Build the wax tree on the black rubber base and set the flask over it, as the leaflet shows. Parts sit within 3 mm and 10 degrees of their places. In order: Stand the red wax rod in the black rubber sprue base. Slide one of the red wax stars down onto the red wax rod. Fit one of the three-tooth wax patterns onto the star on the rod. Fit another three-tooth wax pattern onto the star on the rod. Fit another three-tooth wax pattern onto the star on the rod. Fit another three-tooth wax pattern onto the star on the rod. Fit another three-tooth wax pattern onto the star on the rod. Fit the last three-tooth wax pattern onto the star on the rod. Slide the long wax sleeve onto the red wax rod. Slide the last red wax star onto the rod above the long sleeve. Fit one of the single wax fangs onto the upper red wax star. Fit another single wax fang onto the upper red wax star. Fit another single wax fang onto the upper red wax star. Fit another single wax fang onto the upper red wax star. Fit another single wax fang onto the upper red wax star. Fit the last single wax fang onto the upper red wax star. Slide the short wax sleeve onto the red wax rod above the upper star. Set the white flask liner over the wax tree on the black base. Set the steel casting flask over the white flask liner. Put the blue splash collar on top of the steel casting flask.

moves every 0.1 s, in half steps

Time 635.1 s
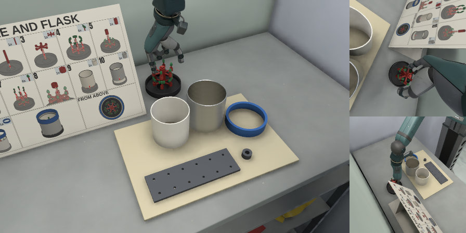C547 R495619414546587517411545509038t515520625i522606624m506541564e548515350

hold
hold
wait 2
R500500503
hold
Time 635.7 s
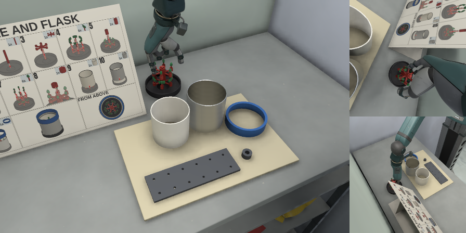C547 R495619415545587517411544510038t515520625i522606624m506541564e548515350

hold
hold
hold
hold
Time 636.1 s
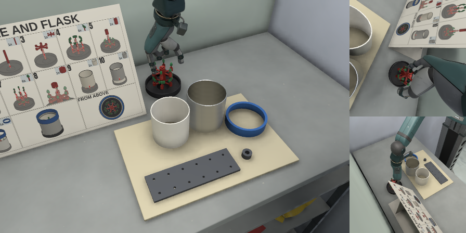C547 R495619415545587517411544510038t515520625i522606624m506541564e548515350

R499500502
hold
R498500499500498500500
hold
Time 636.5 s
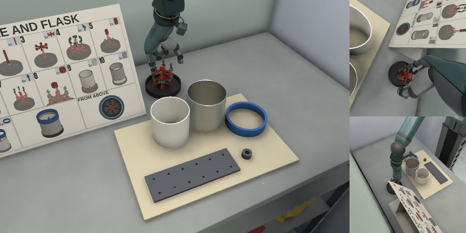C547 R495619415545587517411545509038t515520625i522606624m506541564e548516350

R500500500
hold
hold
hold
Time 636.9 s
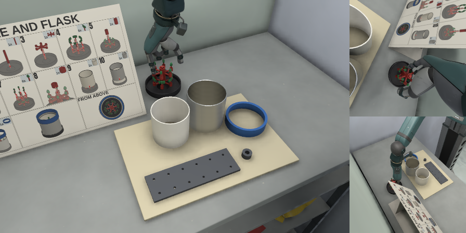C547 R495619415545587517411545509038t515520625i522606624m506541564e548516350

R498500499
hold
hold
hold
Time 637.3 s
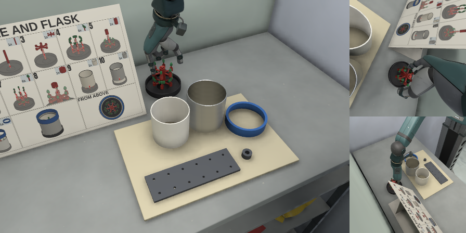C547 R494619415545587517411545509038t515520625i522606624m506541564e548516350

hold
hold
R497500500
hold
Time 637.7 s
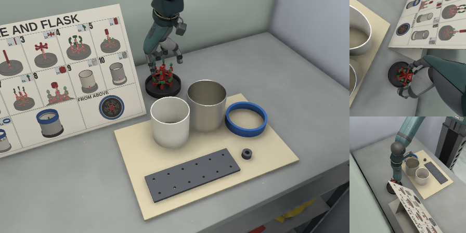C547 R494619415545587517411545509038t515520625i522606624m506541564e548516350

hold
hold
hold
R501498498
